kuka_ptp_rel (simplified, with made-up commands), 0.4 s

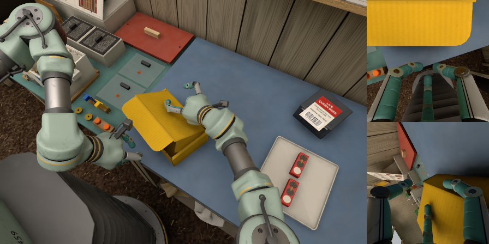R joints 82 31 -103 83 -52 27 -20, 602 7 900, 22 82 -52, -80 -15 -58, 72, tips 0 -44 147, 38 22 147, -38 22 147. L joints 94 9 -104 137 -156 110 23, 369 -7 911, 43 -8 -90, 27 -94 22, 24, tips 0 20 146, 17 -10 146, -17 -10 146. Torso joints 343. Base. Camera 313 -292 1524, 32 34 -88, 65 -76 -5

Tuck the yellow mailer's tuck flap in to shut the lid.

R: PTP_REL {A1 -0.03, A2 -0.05, A3 -0.01, A4 -0.02, A5 -0.01, A6 -0.05, A7 0.02}
R: GRIP(71.8)
L: PTP_REL {A1 0.68, A2 2.99, A3 6.78, A4 -6.86, A5 14.52, A6 -3.49, A7 -9.61}
L: GRIP(24.3)
